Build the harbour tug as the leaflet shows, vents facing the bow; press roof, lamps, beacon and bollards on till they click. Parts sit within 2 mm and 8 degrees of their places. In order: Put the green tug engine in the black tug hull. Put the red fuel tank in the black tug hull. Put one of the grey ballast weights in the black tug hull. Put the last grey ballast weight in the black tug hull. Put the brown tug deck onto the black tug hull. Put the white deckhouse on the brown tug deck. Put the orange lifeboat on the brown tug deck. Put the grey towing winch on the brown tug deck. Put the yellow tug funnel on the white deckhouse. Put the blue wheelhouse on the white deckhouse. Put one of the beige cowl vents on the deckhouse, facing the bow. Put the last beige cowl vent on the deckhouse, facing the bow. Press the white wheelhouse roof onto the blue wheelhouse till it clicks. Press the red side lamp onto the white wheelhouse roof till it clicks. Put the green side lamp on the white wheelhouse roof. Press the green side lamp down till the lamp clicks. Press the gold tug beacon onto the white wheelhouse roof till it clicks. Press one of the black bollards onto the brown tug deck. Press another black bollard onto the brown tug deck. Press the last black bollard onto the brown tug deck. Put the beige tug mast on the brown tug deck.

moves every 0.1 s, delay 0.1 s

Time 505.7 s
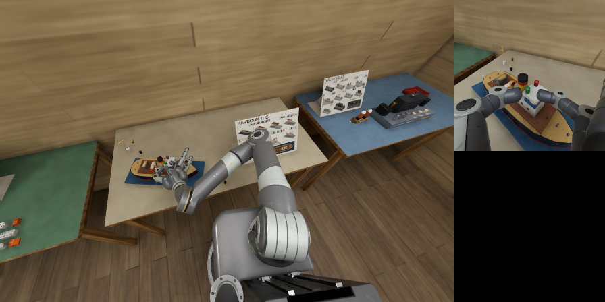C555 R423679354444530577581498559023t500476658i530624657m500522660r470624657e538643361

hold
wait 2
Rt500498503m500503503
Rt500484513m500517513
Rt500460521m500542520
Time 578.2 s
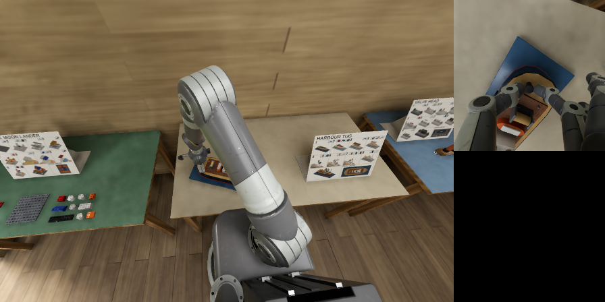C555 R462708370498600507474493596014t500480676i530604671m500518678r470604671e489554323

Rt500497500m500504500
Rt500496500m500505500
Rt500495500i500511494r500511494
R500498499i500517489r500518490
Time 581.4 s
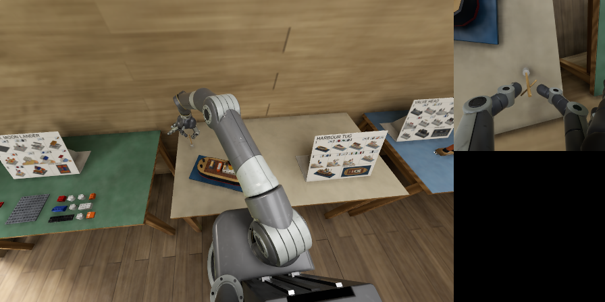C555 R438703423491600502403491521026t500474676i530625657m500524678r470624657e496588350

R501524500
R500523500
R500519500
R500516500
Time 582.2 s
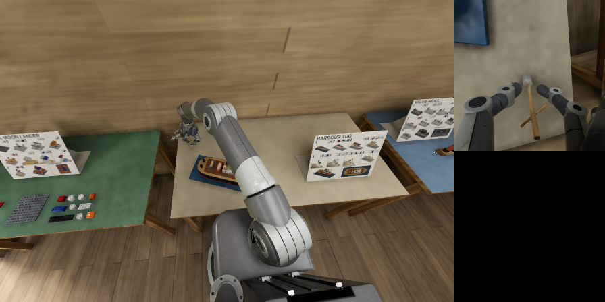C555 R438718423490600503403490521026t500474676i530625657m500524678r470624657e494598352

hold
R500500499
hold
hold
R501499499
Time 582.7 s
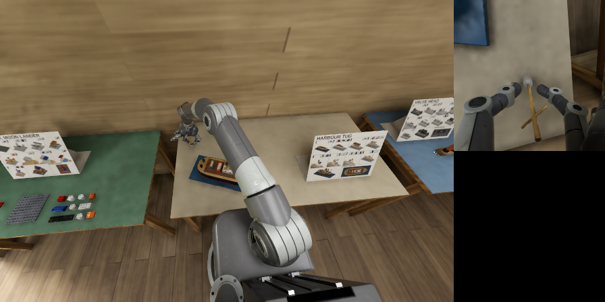C555 R438718422490599503403490521026t500474676i530625657m500524678r470624657e494598352

hold
hold
hold
Rt500506500m500495500
R500500500m500494500
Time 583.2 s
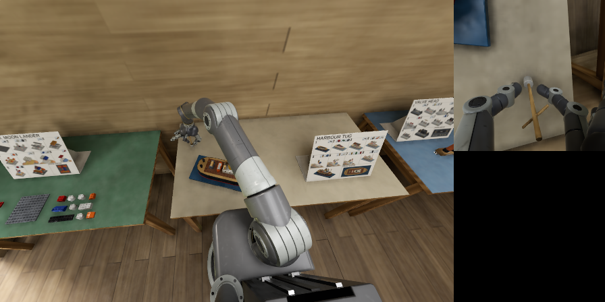C555 R438718422490599503403490521026t500474676i530625657m500524678r470624657e495597352

Rt500506500m500494500
Rt500506500m500494500
Rt500506500m500494500
Rt500506500m500494500
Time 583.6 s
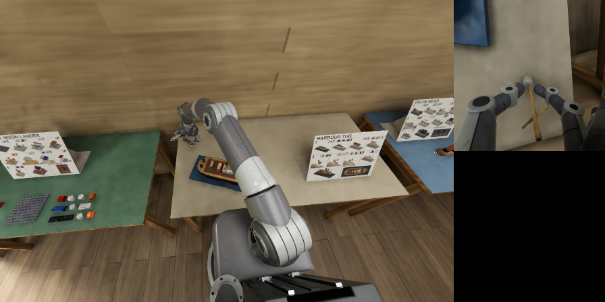C555 R438718422490599503403490521013t500480676i530625657m500517678r470624657e494597352

Rt500506499m500494499
Rt500506499m500494499
Rt500502499m500498499
Rt500504498i500498502m500493497r500498502
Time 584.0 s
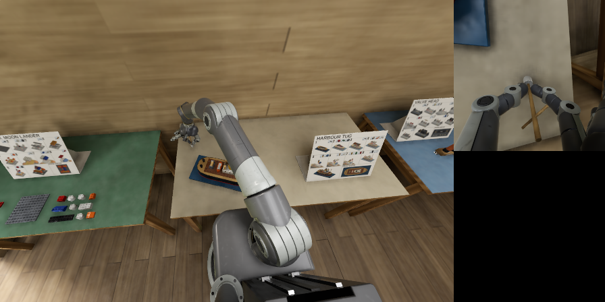C555 R438718422490599503403490521002t500486676i530625657m500512679r470624657e494597352

R500497500t500507496i500494505m500487494r500493506
R500494500t500510496i500493506m500484493
R500489500t500509496i500492506r500492506
R500487500i500492506m500486494r500492506
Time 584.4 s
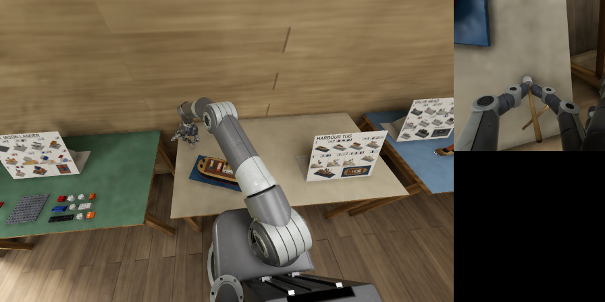C555 R438717422490599503403490521001t500487675i530620661m500511678r470620661e495597352

R500485500i500492506r500492506
R500485500i500492505r500492505
R500486500i500492505r500492505
R501489499i500492505r500492505
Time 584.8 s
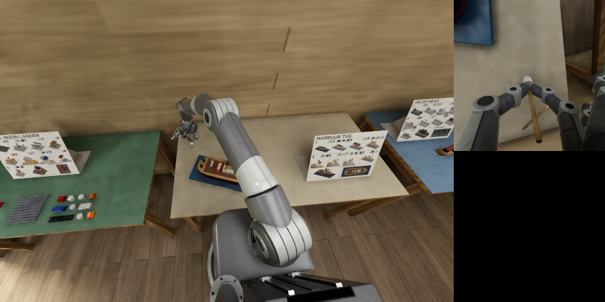C555 R438711422490599503403490521000t500487675i530611668m500511678r470611668e495592351

R500493500i500492505r500492505
R500498500i500492505r500492505
Ri500492504r500494503
hold
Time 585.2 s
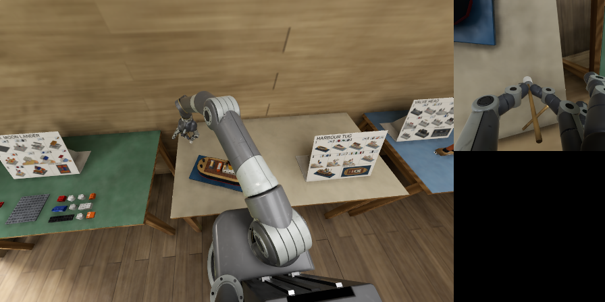C555 R438707422490599503403490521000t500487675i530601673m500511678r470601674e495590351

R501499499
R505496497i500498501r500498500
R510491494
R517486489500503500500r500498501
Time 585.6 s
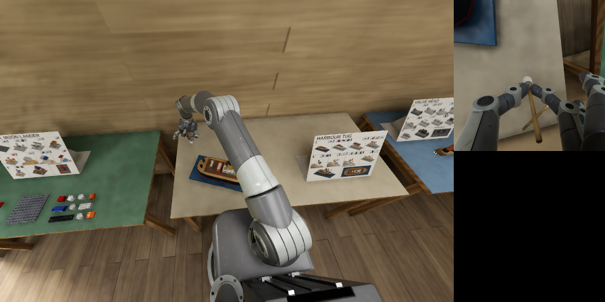C555 R439707422490600503403490521000t500487675i530596676m500511678r470597676e496589350

R524483484500507500500
R529481480499512500500
R532481479499516500500
R533482479499519499500
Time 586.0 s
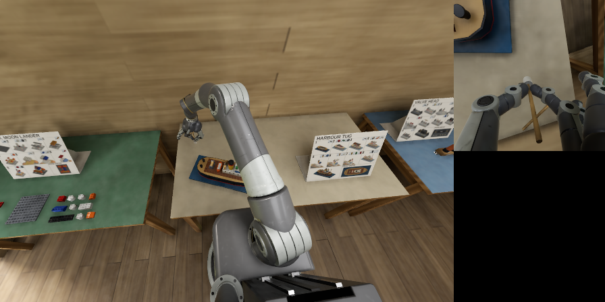C555 R449700415490599504406490531000t500487675i530595676m500511678r470595676e502574346

R532482478499520499500
R530483479499521500500
R529484480499521500500
R529485481499522499500
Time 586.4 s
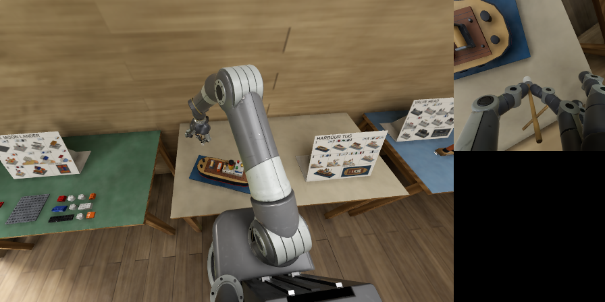C555 R463692406492599507420489558000t500487675i530595676m500511678r470595676e508559338

R528485481499523499500
R528485481500523499500
R528485481500523499500
R527486482499523500500
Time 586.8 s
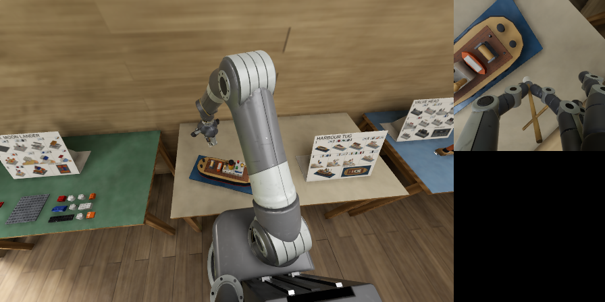C555 R476686397495599509444490583000t500487675i530595676m500511678r470595676e510547328

R526486482499523500500
R526486482499524499500
R526486482499524499500
R526487482499523500500
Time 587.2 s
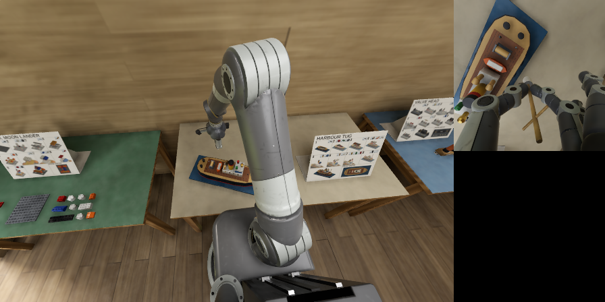C555 R487679389498599510478490597000t500487675i530595676m500511678r470595676e512539318

R527488482500523500500
R528489482500524499500
R528489482499524499500
R527490482499523500500
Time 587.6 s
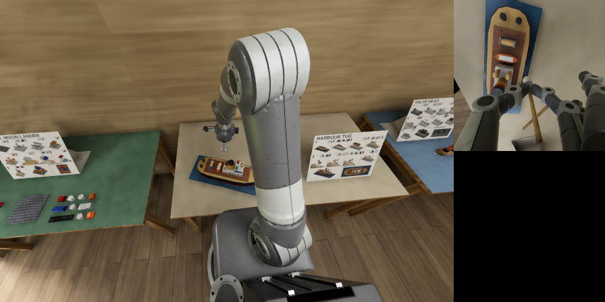C555 R500674381502599510515490598000t500487675i530595676m500511678r470595676e515533308

R529492481499523500500
R530493480499523499500
R530495480500523499500
R530498480500522500500
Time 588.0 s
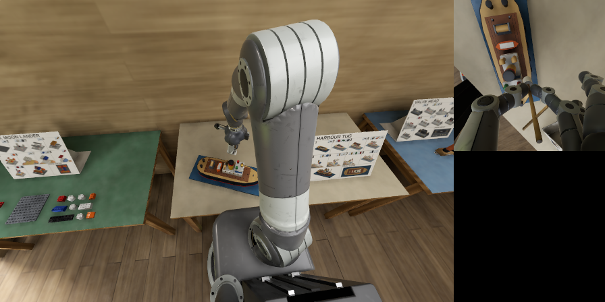C555 R512670373505600508549491587000t500487675i530595676m500511678r470595676e518529300

R531501479499522500500
R532507479499521499500
R531513480500520499500
R528522482500520499500
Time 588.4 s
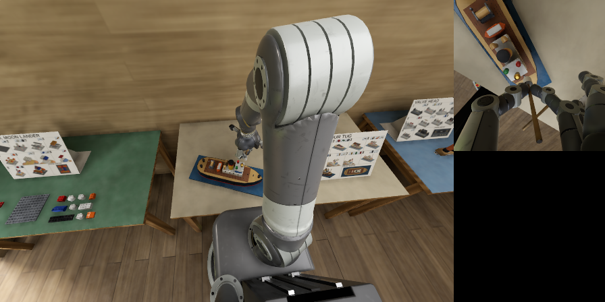C555 R526671364507600506575491565000t500487675i530595676m500511678r470595676e522527295

R524530484500518500500
R518537489500514500500
R512540492500511499500
R507536496500506499500
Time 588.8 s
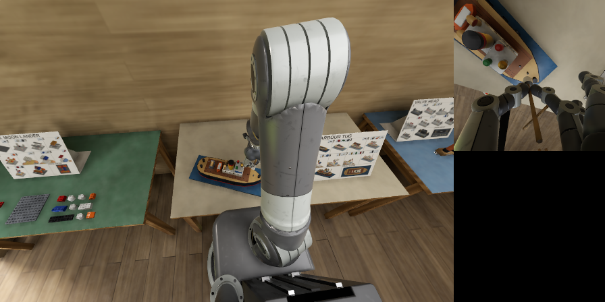C555 R537683357508600504590491543000t500487675i530595676m500511678r470595676e521530304

R503528498
R501514499
hold
hold
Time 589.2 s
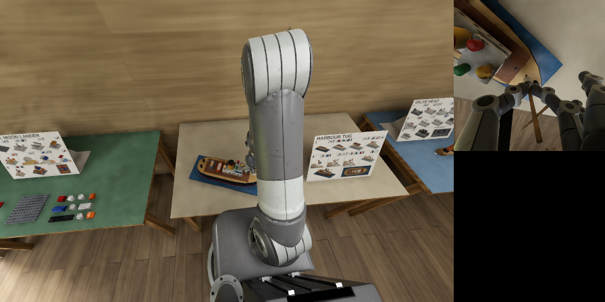C555 R539696355510599503592490538000t500487675i530595676m500511678r470595676e519536316

hold
R500503500
R499505500500501500500
R499504500
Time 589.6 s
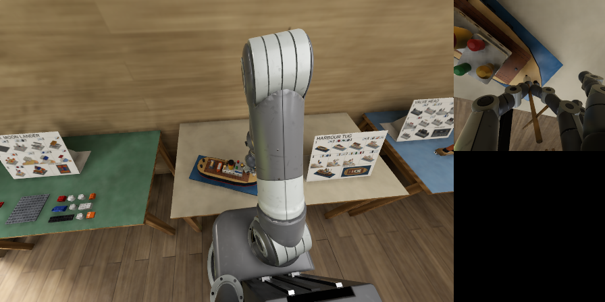C555 R539696355509599503592490538000t500487675i530595676m500511678r470595676e520536316

R500504500
R501505500
R500505500
R500505500
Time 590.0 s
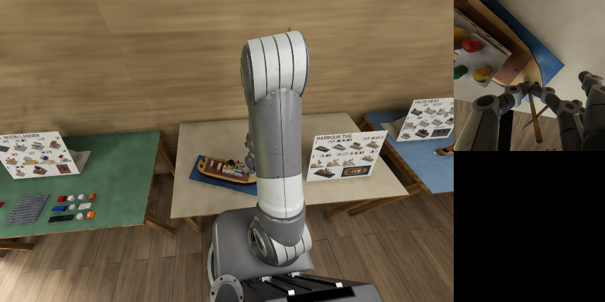C555 R539698355510599503592490537000t500487675i530595676m500511678r470595676e519538318

R500505500
R500505500
R500505500
R500505500
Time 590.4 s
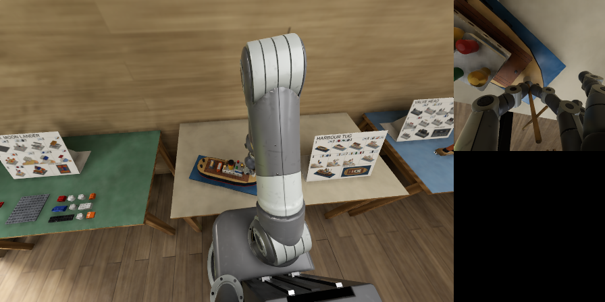C555 R539700355510599503592490537000t500487675i530595676m500511678r470595676e520539320

R500505500
hold
hold
Rt500506498m500489496
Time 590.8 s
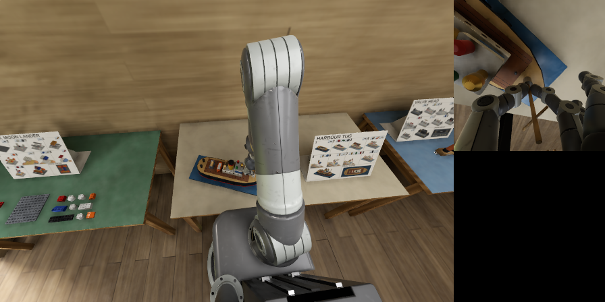C555 R539702355510599503592490537000t500487675i530595676m500511678r470595676e520540322

Rt500502499m500496498
Rt500499500m500501500
Rt500498500m500502500
Rt500497500m500503500
R500500500t500496500m500504500
R500495500t500491500i500514492m500509500r500515492
R500489500i500519489m500507500r500517491
R500481500i500520488m500505500r500517490
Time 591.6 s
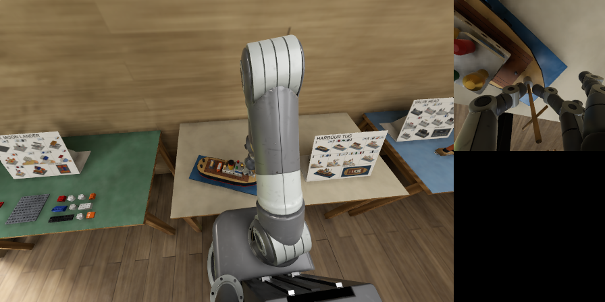C555 R539701355509599503592490537011t500482676i530597675m500516678r470597675e520540321

R500475500i500517488r500514490
R500469500i500512491r500512491
R500466500i500508493r500510492
R500465500r500506494
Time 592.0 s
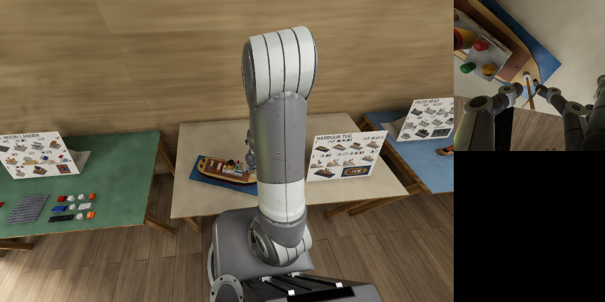C555 R539691355509599504592490537021t500476676i530620661m500521678r470618663e519533311

R500464500
R500464500r500503497
R500466500i500501499r500503497
R500471501r500503497
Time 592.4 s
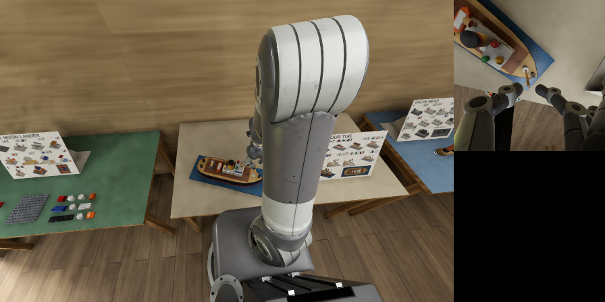C555 R538675355509600504592490537021t500476676i530624657m500521678r470620661e523526295

R501477501r500503497
R500487501r500503497
R500496500r500503497
hold
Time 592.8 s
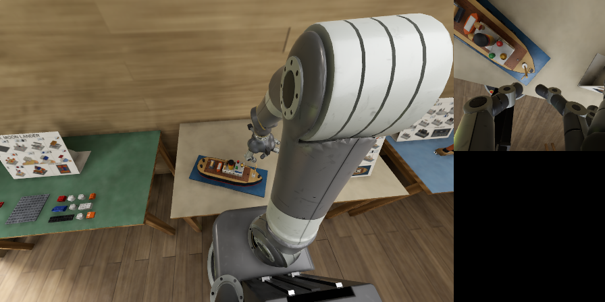C555 R538665355509600504592490537021t500476676i530624657m500521678r470619662e528523286

Rr500503497
Rr500503497
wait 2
Rr500506495
hold
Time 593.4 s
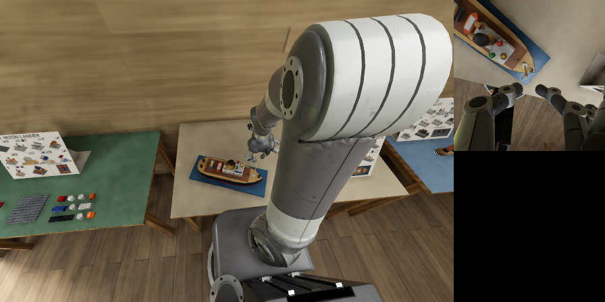C555 R539665355509599503592490537021t500476676i530624657m500521678r470615665e528524286

hold
Rr500505496
Rr500505496
Rr500505496
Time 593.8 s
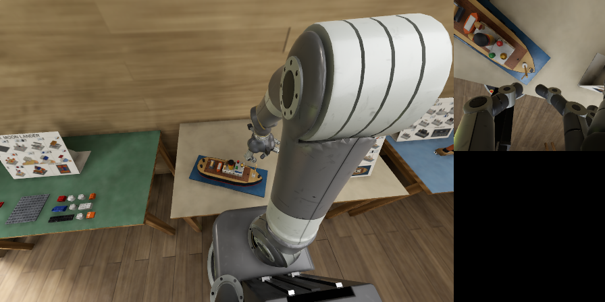C555 R539665355509599503592490537021t500476676i530624657m500521678r470620661e528524286

Rr500504496
hold
Rr500503497
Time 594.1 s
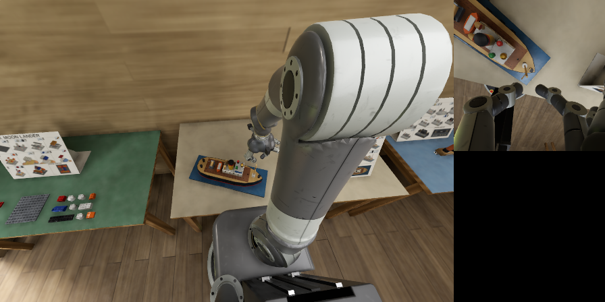C555 R539665355509599503592490537021t500476676i530624657m500521678r470622659e528524286

hold
Rr500503497
Rr500504496
done
